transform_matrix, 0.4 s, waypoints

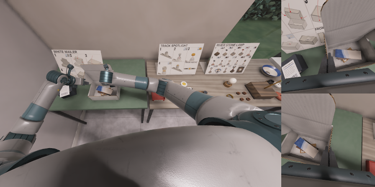R 600 109 150, 49 -3 -87, -3 -100 1, 2. L 637 346 150, 47 -12 -87, -28 -96 -1, 2. Base. Camera 121 -9 784, 48 -9 -88, -18 -98 0
right matrix: 0.872 -0.033 0.489 0.600 -0.022 -0.999 -0.028 0.109 0.489 0.013 -0.872 0.150; gripper: 0.002
left matrix: 0.838 -0.279 0.469 0.637 -0.250 -0.960 -0.123 0.346 0.485 -0.015 -0.875 0.150; gripper: 0.002
base: 0.000 0.000 0.000

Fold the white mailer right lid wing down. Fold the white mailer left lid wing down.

right matrix: 0.708 -0.190 0.680 0.585 -0.140 -0.982 -0.127 0.122 0.692 -0.005 -0.722 0.129; gripper: 0.000
left matrix: 0.721 -0.125 0.681 0.620 -0.081 -0.992 -0.097 0.337 0.688 0.015 -0.725 0.130; gripper: 0.000
